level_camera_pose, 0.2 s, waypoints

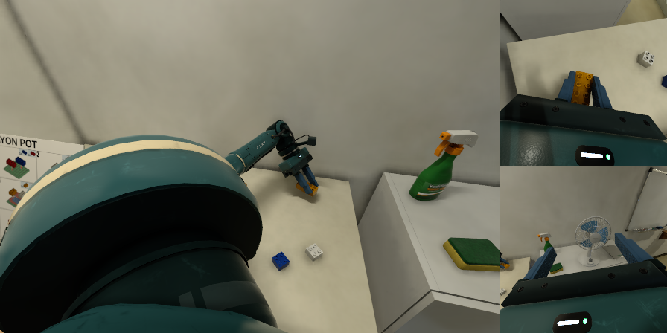R 488 35 -95, 57 7 82, 79 -30 -53, 110. L 199 491 521, 53 70 -47, -66 -1 -75, 30. Base. Head 62 38. Camera 1288, 0 61 79, 100 0 0
R622509226557507582579470447110 L550623380553570453434499425030 B500500500 E500500

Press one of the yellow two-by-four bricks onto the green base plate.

L550620380553570453434499425000
